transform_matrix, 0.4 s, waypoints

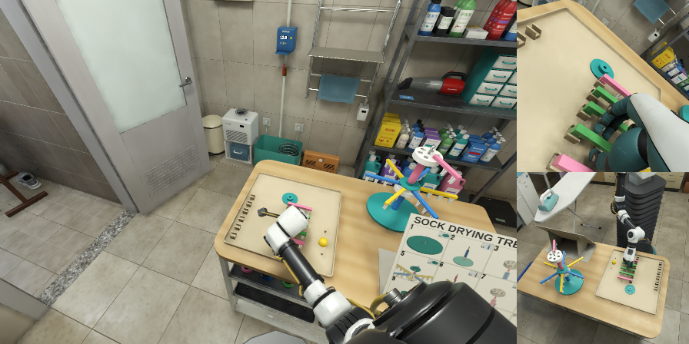R 437 -402 43, 0 0 -100, 65 -76 -1, 20, tips 15 29 124, 24 65 126, 6 64 125, -10 40 66, -21 39 60. Base. Head -30 42. Camera 64 -46 790, 64 -37 -67, -50 -87 0
matrix: 0.760 0.650 -0.004 0.437 0.650 -0.760 0.004 -0.402 0.000 -0.006 -1.000 0.043; gripper: 0.020; thumb: 0.015 0.029 0.124; index: 0.024 0.065 0.126; middle: 0.006 0.064 0.125; ring: -0.010 0.040 0.066; little: -0.021 0.039 0.060
base: 0.000 0.000 0.000
head: -0.524 0.731

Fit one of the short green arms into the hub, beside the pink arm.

gripper: 0.010; thumb: 0.015 0.034 0.124; index: 0.024 0.059 0.126; middle: 0.007 0.060 0.126; ring: -0.010 0.041 0.066; little: -0.022 0.040 0.059
